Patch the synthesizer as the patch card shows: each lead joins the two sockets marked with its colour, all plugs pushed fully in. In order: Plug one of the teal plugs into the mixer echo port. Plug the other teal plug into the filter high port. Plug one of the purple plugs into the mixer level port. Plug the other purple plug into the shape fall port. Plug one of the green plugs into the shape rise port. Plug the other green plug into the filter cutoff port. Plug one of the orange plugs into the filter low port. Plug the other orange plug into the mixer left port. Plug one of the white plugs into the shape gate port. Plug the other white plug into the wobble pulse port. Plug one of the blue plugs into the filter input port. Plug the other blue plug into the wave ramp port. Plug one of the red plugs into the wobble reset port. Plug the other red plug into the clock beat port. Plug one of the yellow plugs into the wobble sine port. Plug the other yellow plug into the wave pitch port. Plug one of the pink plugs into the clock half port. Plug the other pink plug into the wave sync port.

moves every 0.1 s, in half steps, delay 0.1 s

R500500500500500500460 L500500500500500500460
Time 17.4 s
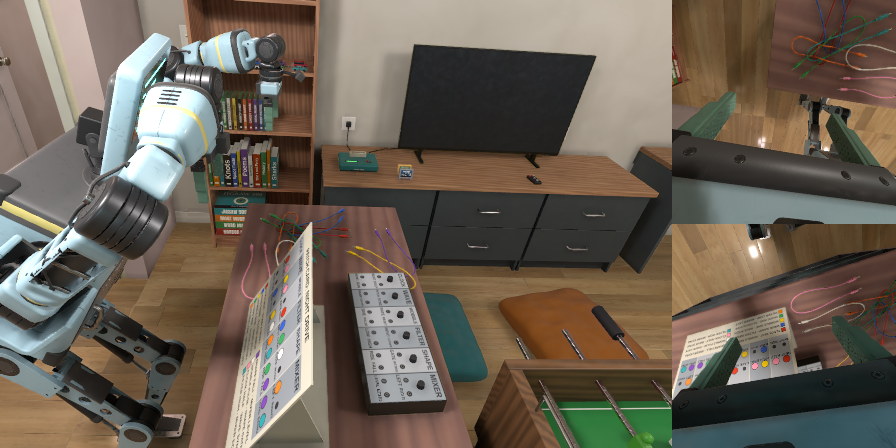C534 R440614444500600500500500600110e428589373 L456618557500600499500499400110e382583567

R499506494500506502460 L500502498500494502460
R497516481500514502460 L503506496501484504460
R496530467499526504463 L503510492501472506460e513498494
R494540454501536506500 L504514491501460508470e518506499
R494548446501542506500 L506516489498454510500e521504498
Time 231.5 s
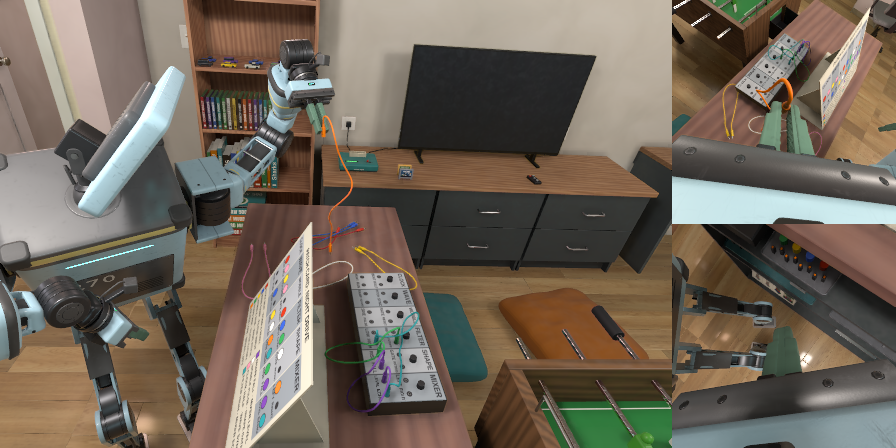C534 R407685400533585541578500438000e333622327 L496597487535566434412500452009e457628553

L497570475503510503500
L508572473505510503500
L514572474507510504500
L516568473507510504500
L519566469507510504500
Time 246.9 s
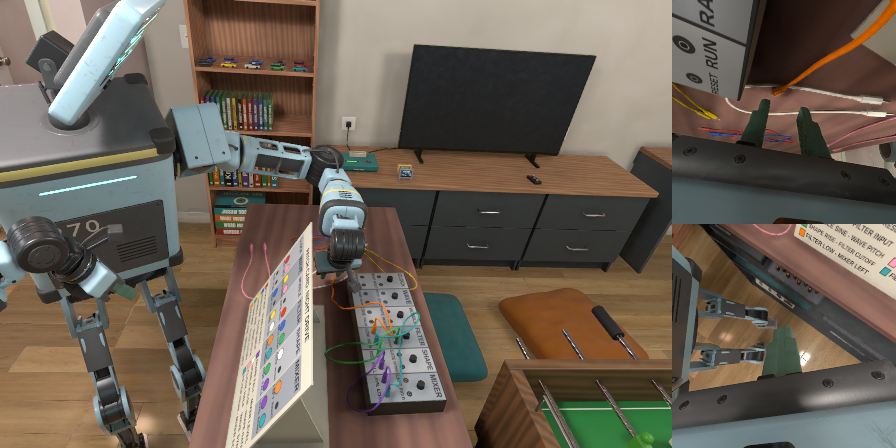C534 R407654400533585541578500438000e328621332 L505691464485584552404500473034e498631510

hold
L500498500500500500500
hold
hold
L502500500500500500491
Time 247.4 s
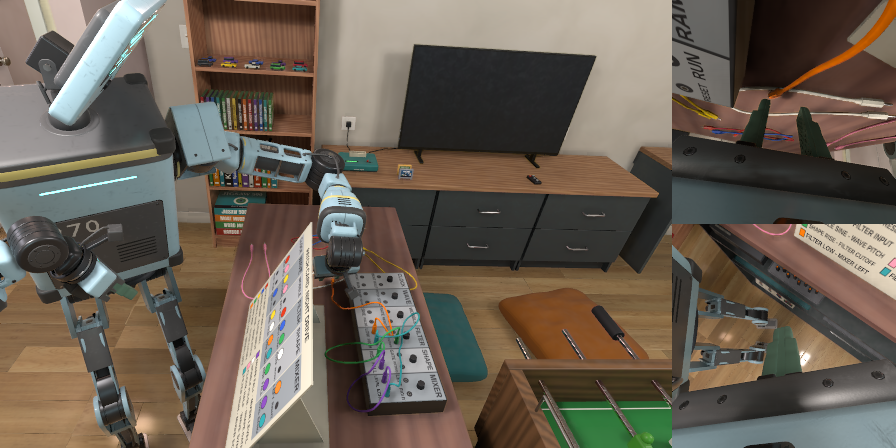C534 R407654400533585541578500438000e328621332 L505691464485583554403500474034e498632509

L504502501
L508506502
L509508504e502492500
L509506504e502488500
L506506501
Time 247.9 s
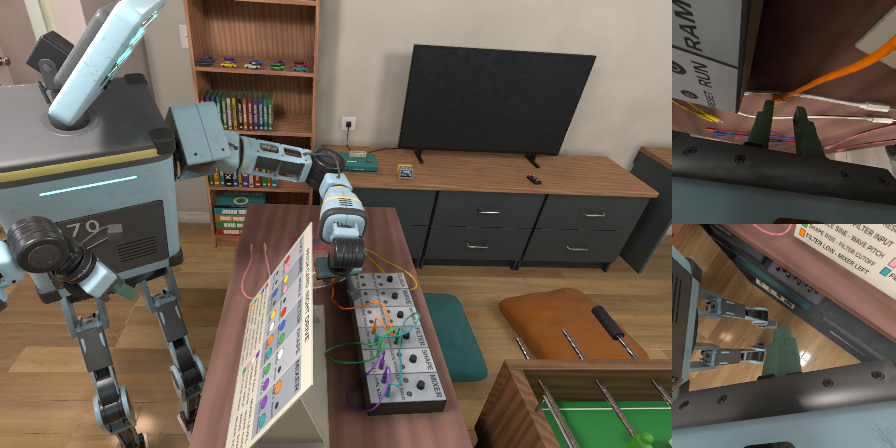C534 R407654400532585541578500438000e328621332 L507693465485583554403500474025e498630509

L504510501
L502512500
L500510500
L500510500
L500510500
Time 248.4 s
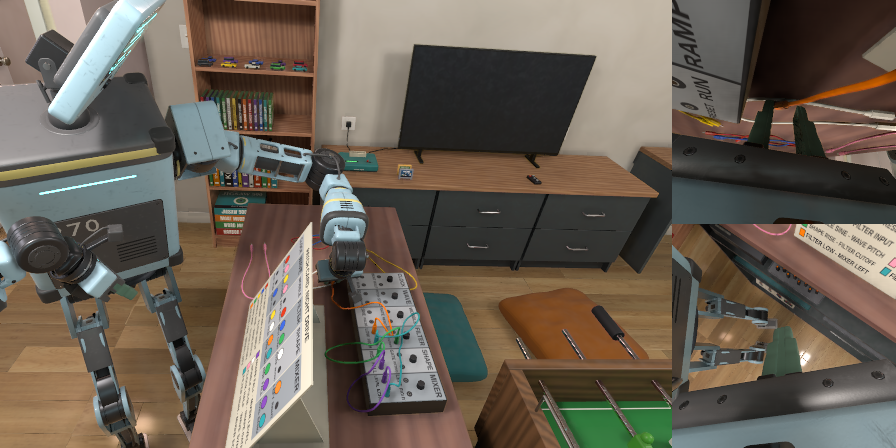C534 R408654400533585541578500438000e328621332 L507695465485583554403500474025e498631509

hold
hold
L500500500500500500475
hold
hold
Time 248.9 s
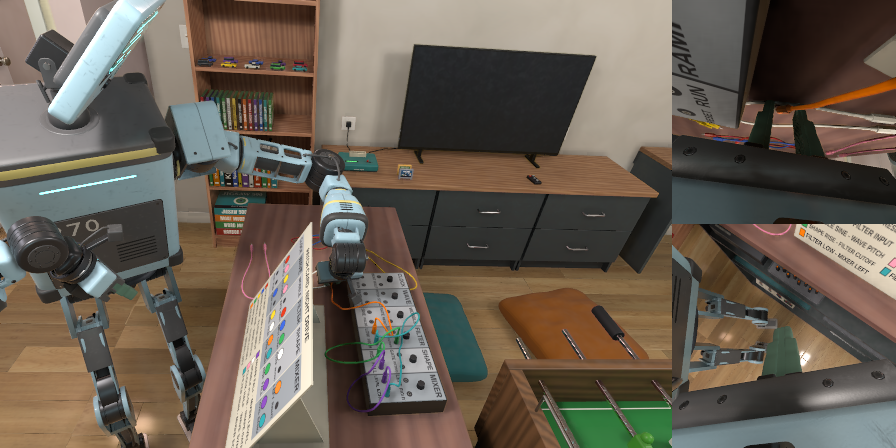C534 R407654400533585541578500438000e328621332 L507696465485583554403500474016e498632509

hold
hold
hold
L502486498489500495500
L507470495475500492500
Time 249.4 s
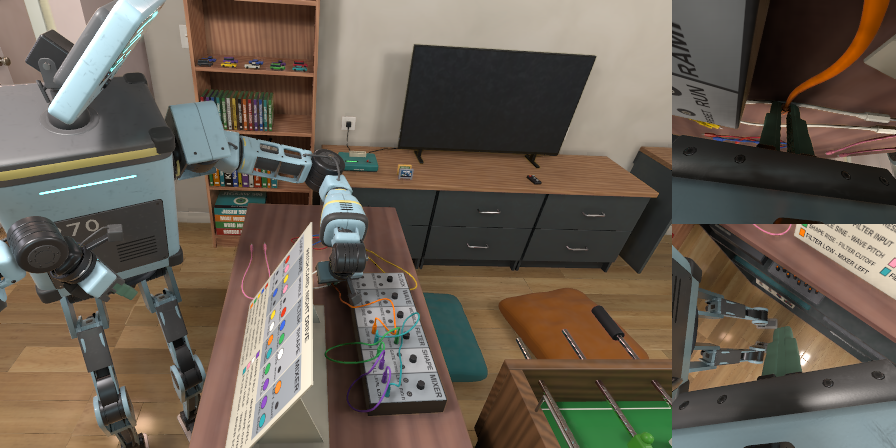C534 R408654400532585541578500438000e328621332 L508695465486585551403500474009e498630510

L515450489461500489500
L523436479452502487500
L533426462447510488500
L540426448445518490500
L547428435447524490500
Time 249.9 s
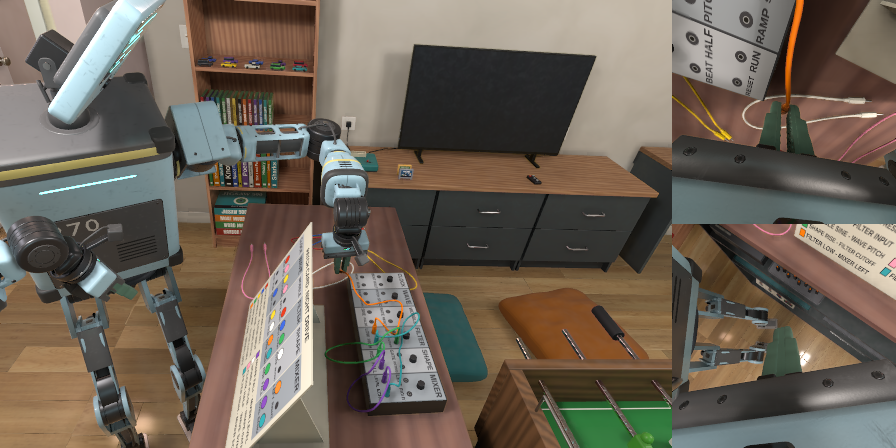C534 R407654400533585541578500438000e328621332 L514680458497599515402500479009e495614522

L551430427450528493500
L550432423452528495500
L546432420453528498500
L535436416459526501500
L526440411465520502500
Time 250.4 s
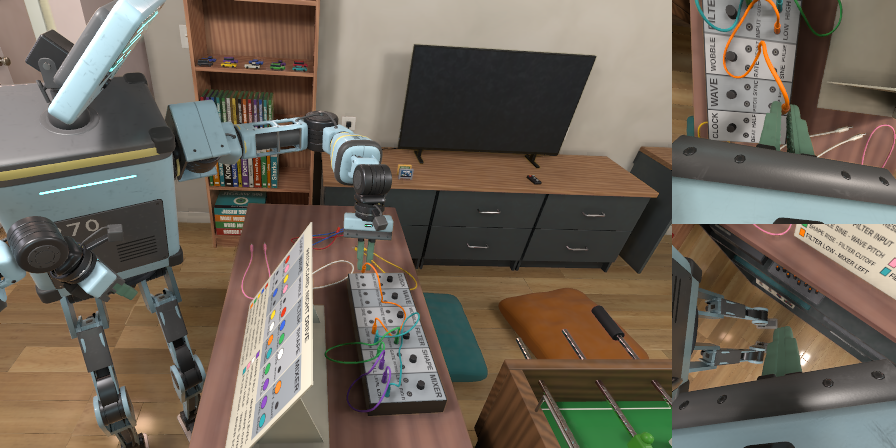C534 R407654400533585541578500438000e328621332 L527660438499595469400500505009e494609525

L513446405471514502500
L503450402479508502500e526544430
L495456401484504500500e524540421
L494458400485502501500e521530416
L495460401487498503500
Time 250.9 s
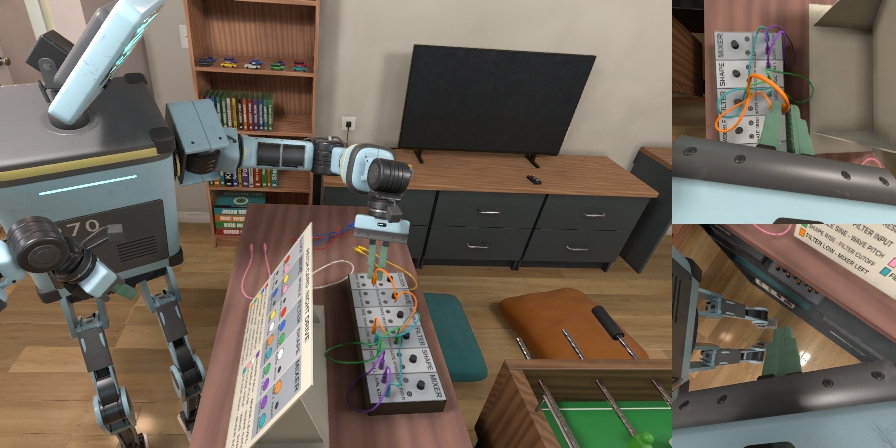C534 R408654400533585541578500438000e328621332 L529646411493586449401501515009e501621508

L498458399485498503500
L504456400484496500500
L510454402482492500500
L514454401479490502500
L518462408479490502500
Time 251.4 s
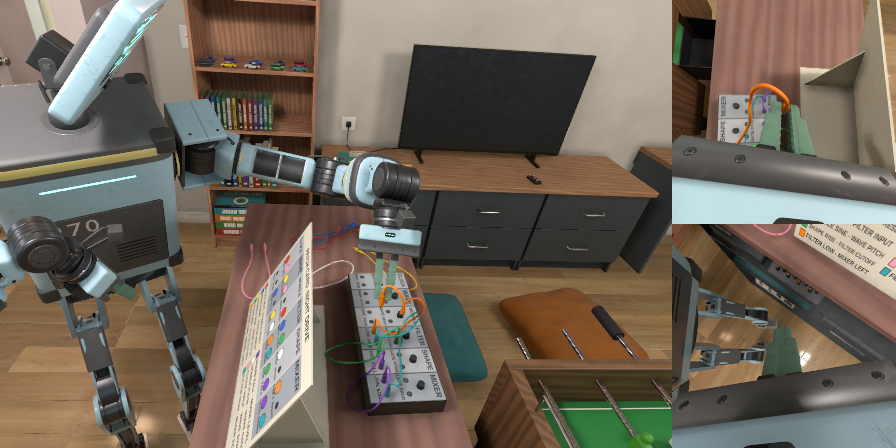C534 R407654400533585541578500438000e328621332 L530633380494576435400500510009e503624479

L529504443488486499500
L538548484500484500500
L540572513506486499500
L534574524510490500500e500514520
L526562522510492500500
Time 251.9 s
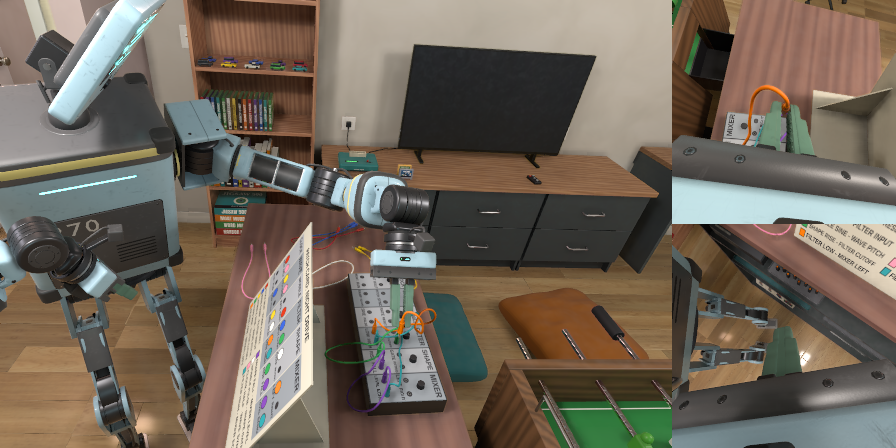C534 R408654400533585541578500438000e328621332 L538642375501575433400500499009e502627474

L517542516506494499500
L506522510
hold
hold
hold
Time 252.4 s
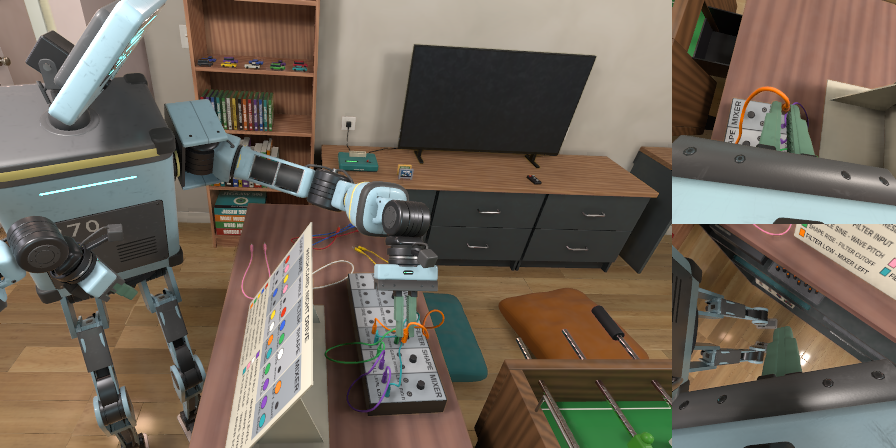C534 R408654400533585541578500438000e328621332 L541650378503577437400501496009e502629477

L508508508512496503500
L518518518522492503500
L525526526532490503500
L528532533538488504500
L524526530534490503500
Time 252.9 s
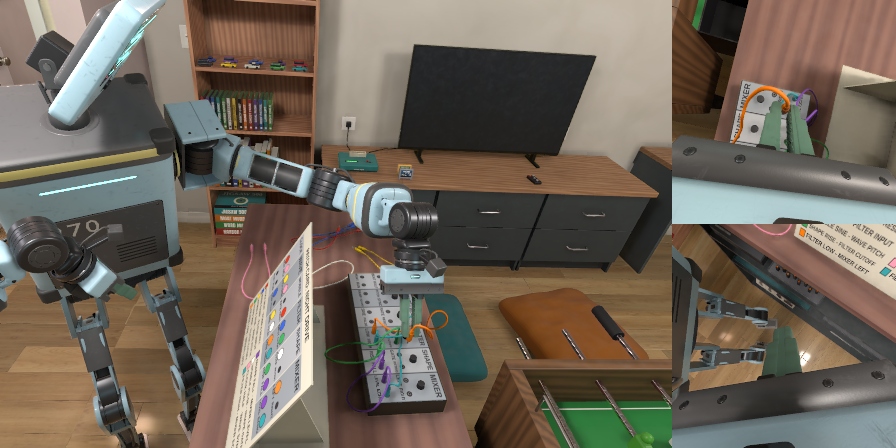C534 R408654400533585541578500438000e328621332 L545655382505588452401500490009e503627473

L518518522524492503500
L508508512512496501500
hold
L500500500
hold
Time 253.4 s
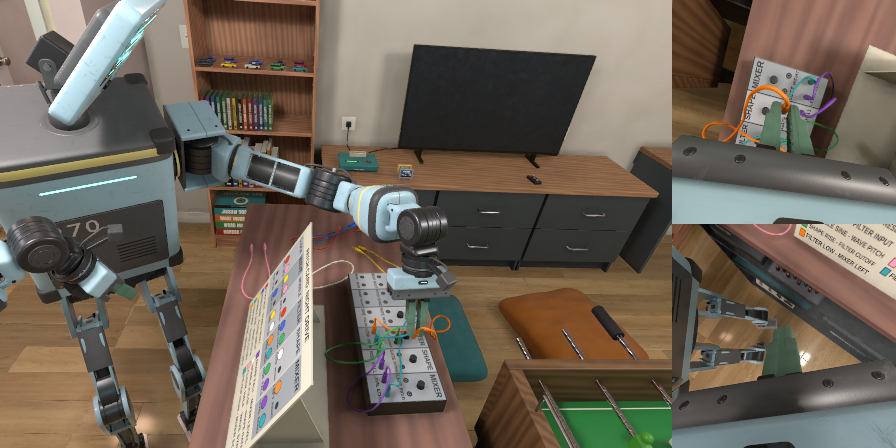C534 R407654400533585541578500438000e328621332 L548658386505594466401500485009e502623466

L500500498
L503504495490500500500
L506510491480502498500
L509518488470504495500
L510522484462504496500
L510530484460504495500
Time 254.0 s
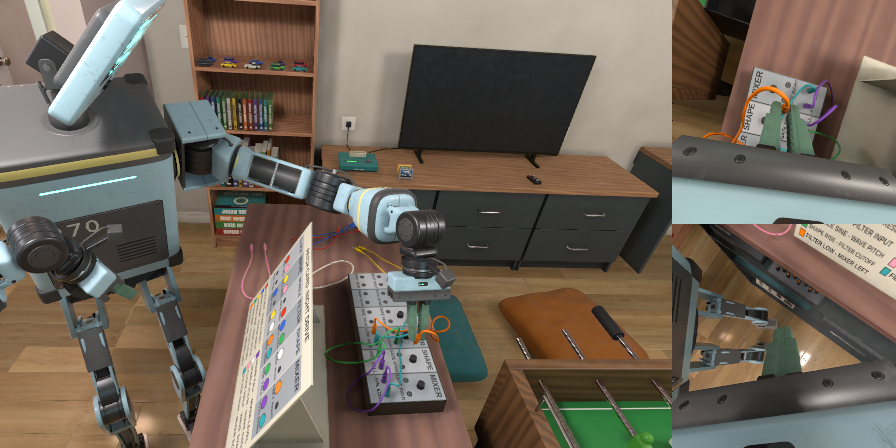C534 R407654400533585541578500438000e328621332 L550660384506589454401500486009e502627471

L507538485464502494500
L504546493478500497500
L501548496
L497546497
L492542498
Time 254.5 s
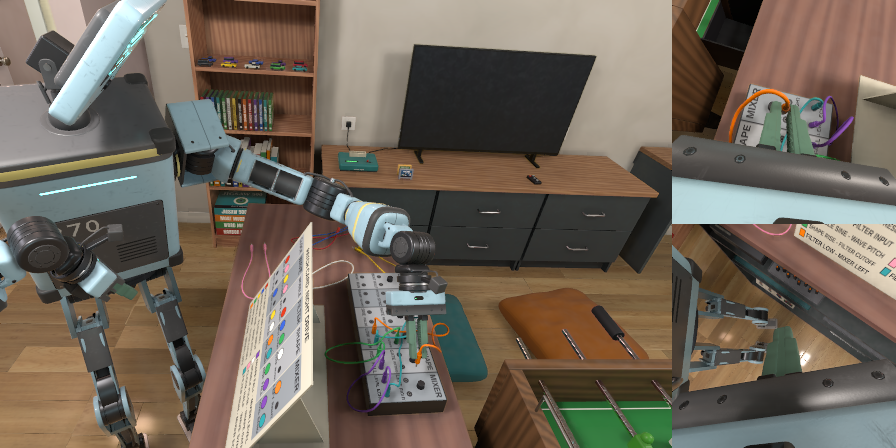C534 R408654400533585541578500438000e328621332 L551671382508574433401500488009e500637479

L489532502
L489520502
L494510501
hold
hold
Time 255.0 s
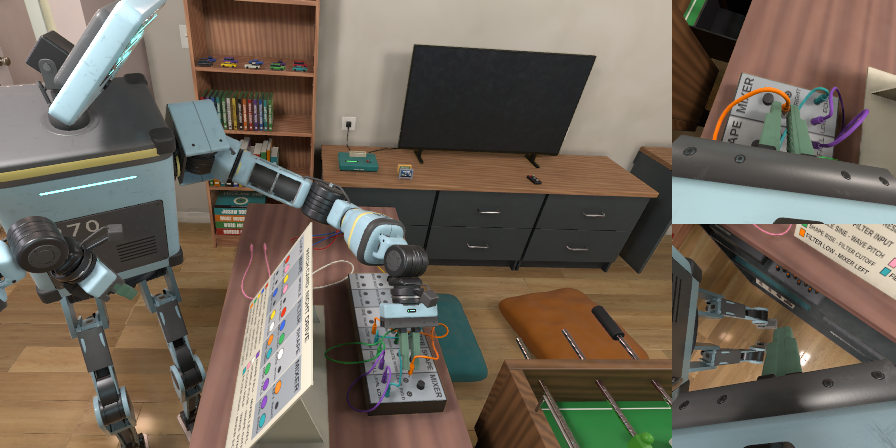C534 R407654400533585541578500438000e328621332 L549678382508574434401500488009e499641481

L496506499
L492510498e501498506
L494508499
hold
hold
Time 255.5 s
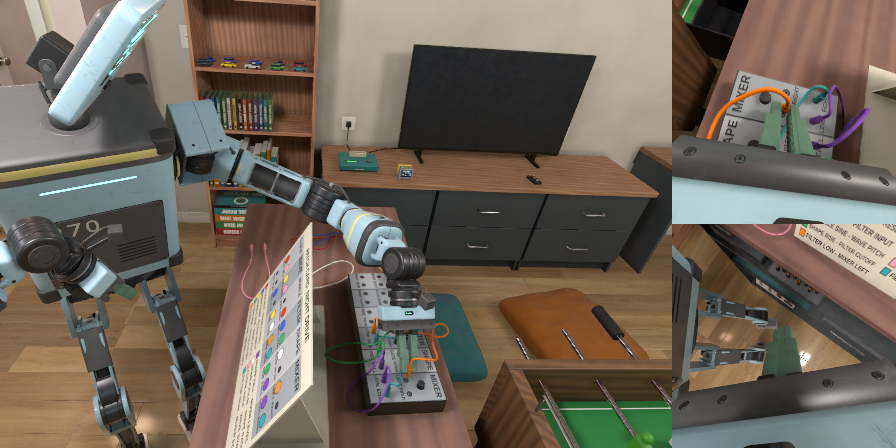C534 R407654400533585541578500438000e328621332 L548680381508574434401500488009e499640481

L500502500500502498500
L500508500
L498512500
L498512500
L500512500
L500516500
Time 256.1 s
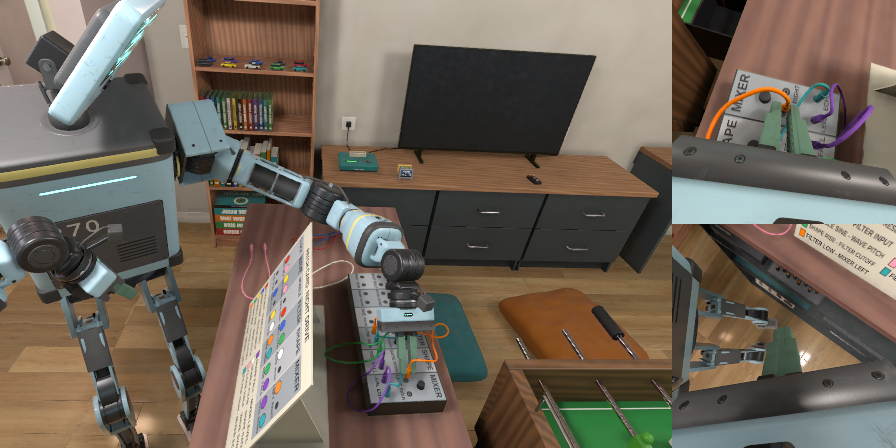C534 R407654400533585541578500438000e328621332 L548681382508574433401501489009e499641481

L500518498
L500520498
L500522498
L500524498
L500502498502500500500
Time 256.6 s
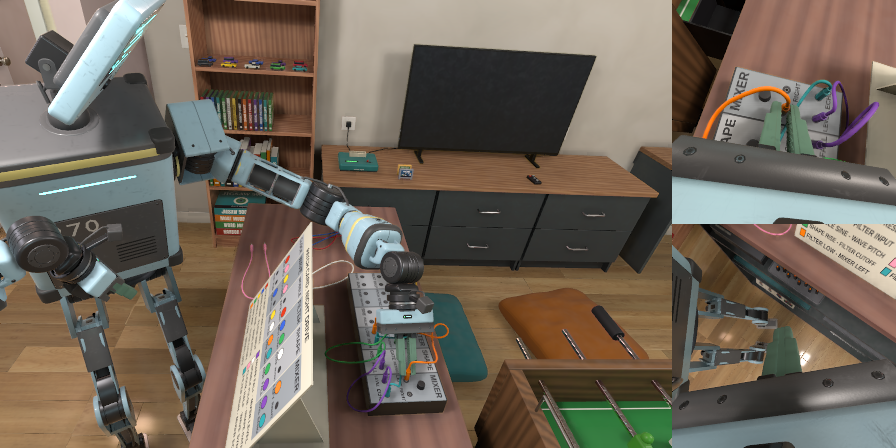C534 R407654400533585541578500438000e328621332 L548683382508574433401501489009e499642481

hold
hold
hold
hold
hold
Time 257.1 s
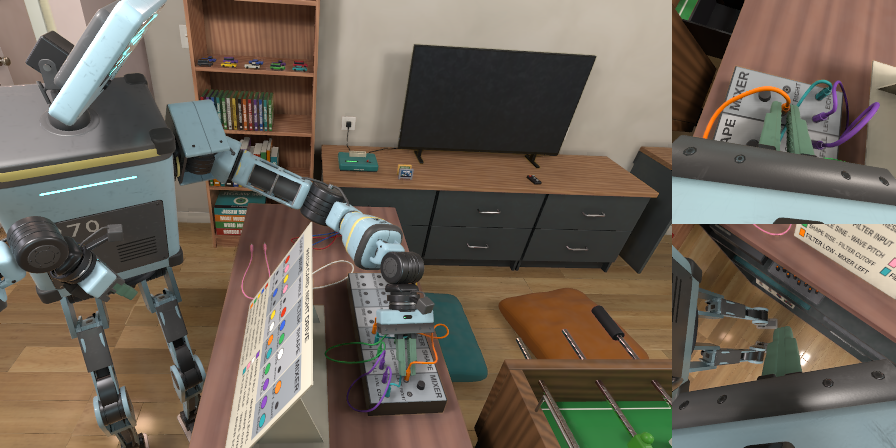C534 R407654400533585541578500438000e328621332 L548683382508574433401500489009e499642481

L500504498
L500506498
hold
L500506498502500500500
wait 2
L500514500
L500520502502500500500
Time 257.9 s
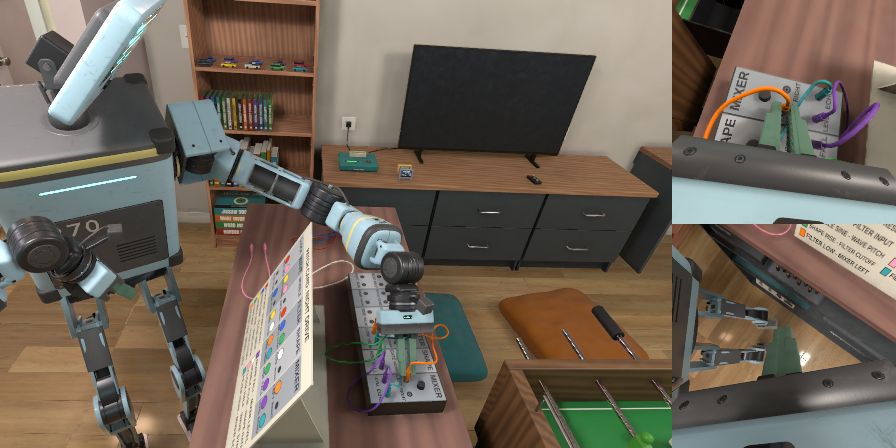C534 R407654400533585541578500438000e328621332 L548683382508575434401500489009e499642481

L500526502
L500532502506500501500
hold
hold
L501538504
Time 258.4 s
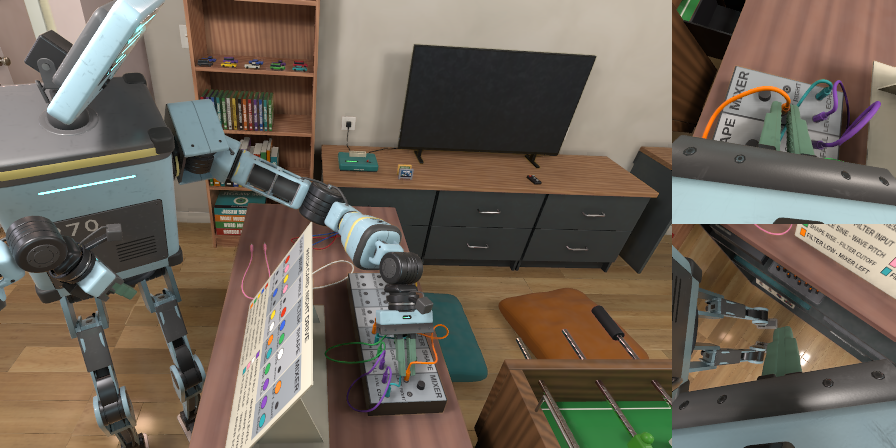C534 R407654400533585541578500438000e328621332 L548683382509574433401501488009e498642481

L501544504506500501500
L501548506
L501552506
L500548508
L500548508510500502500
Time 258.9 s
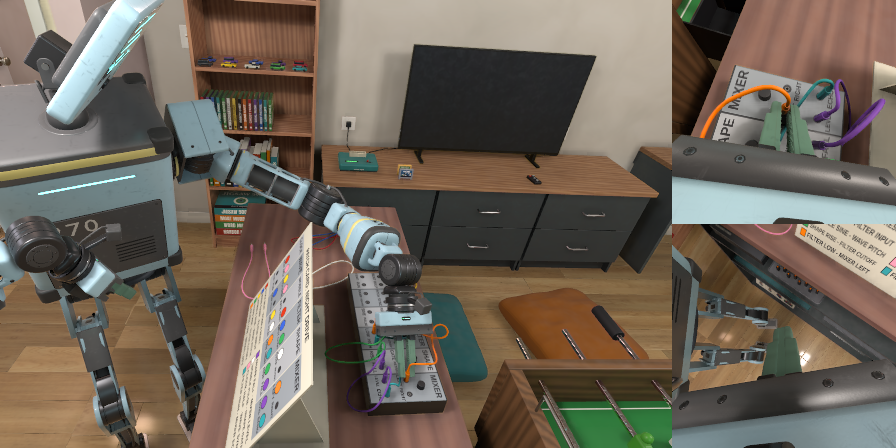C534 R407654400533585541578500438000e328621332 L548684382509572431401501488009e498643482

hold
hold
L501534506
L501520506512500503510
L501518506510500502508
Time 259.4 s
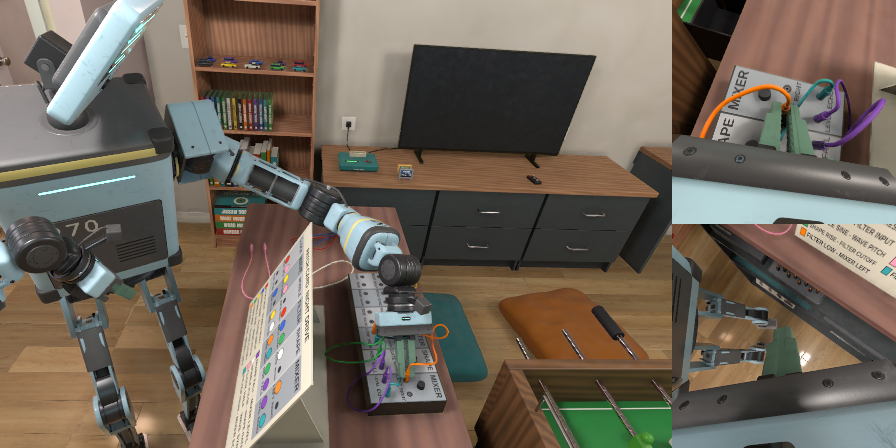C534 R407654400533585541578500438000e328621332 L548684382509572431401501488009e498643482

hold
hold
hold
hold
hold
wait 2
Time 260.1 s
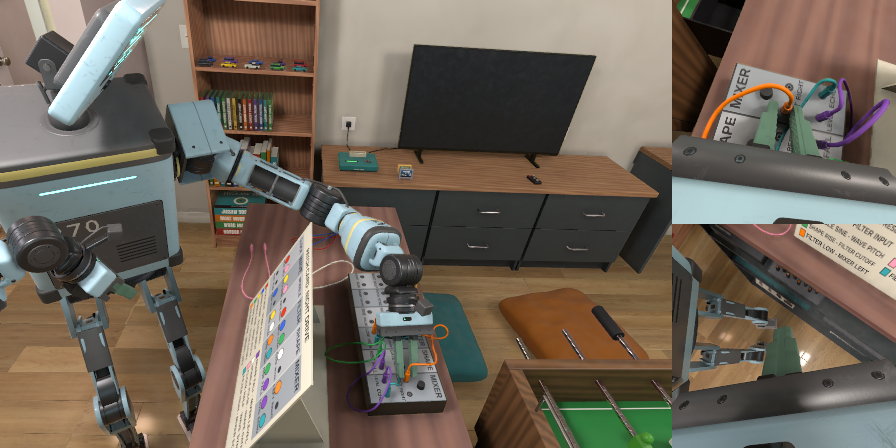C534 R407654400533585541578500438000e328621332 L548685382509574433401501488016e498643481

hold
L495496511508500502500
L495474521513500505500
L497444530516500503500
L497424534518500502500
L494420536518500502500
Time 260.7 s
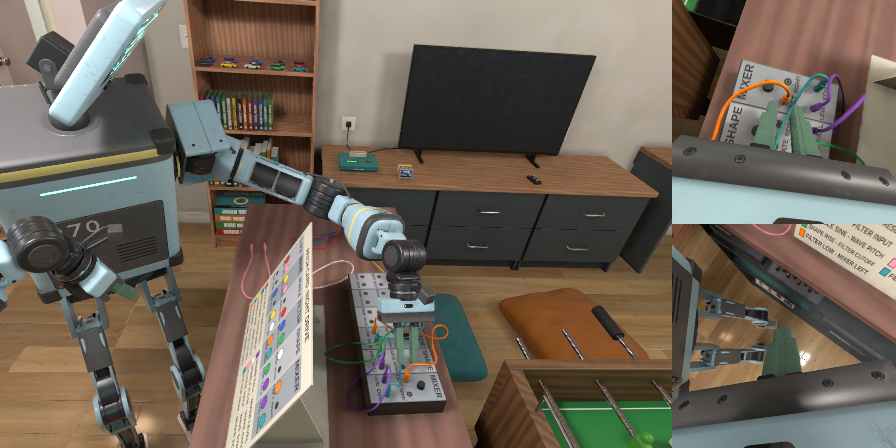C534 R408654400533585541578500438000e328621332 L547676387507580440401500488017e500639483

L495426532516500503500
L498442526514502503500
L500460518510502502500
L498482510506500501500
hold
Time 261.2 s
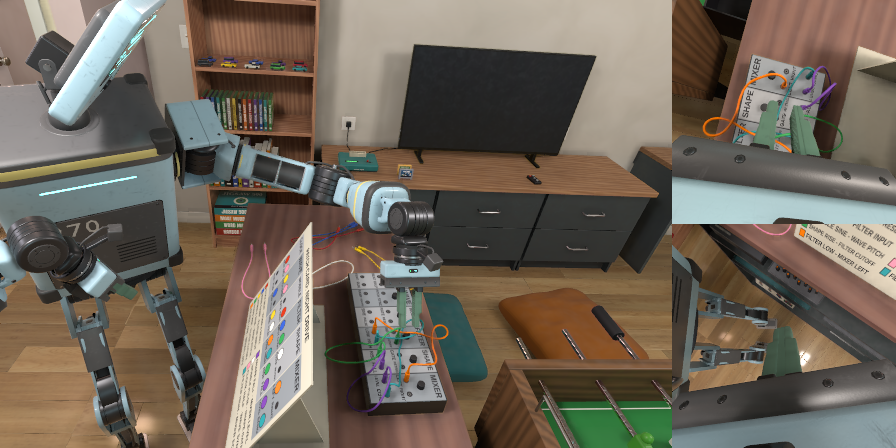C534 R407654400533585541578500438000e328621332 L547660394505586450401499488017e503630484

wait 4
L500502498
hold
L500502500
hold
hold
L498498508508498500500
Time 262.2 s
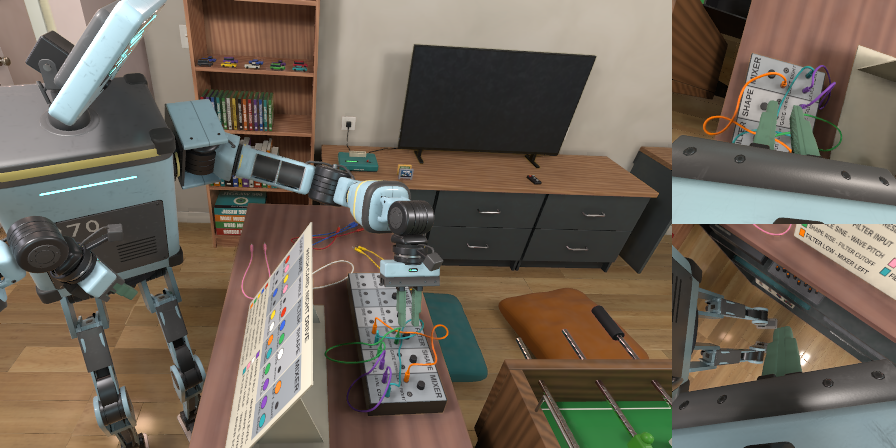C534 R407654400533585541578500438000e328621332 L546660394505587450401499488017e503630484

L494494517516496502500
L490488525526494504500
L489486532534494505500e505472477
L488484534536494506500e504470474
L488486534532494505500
